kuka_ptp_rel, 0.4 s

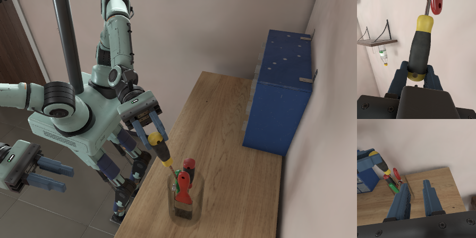R joints -33 -57 -56 114 4 31 116, 247 -493 293, 96 15 -24, 13 -99 -10, 26. L joints -64 41 -10 87 32 -24 124, 397 -347 323, 72 -69 -13, 69 67 28, 32. Torso joints 291. Camera 588 -718 761, -25 69 -67, 94 33 -1

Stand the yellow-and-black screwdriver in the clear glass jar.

L: PTP_REL {A1 5.63, A2 2.93, A3 4.23, A4 1.81, A5 -7.56, A6 -4.65, A7 4.54}
L: GRIP(0.0)
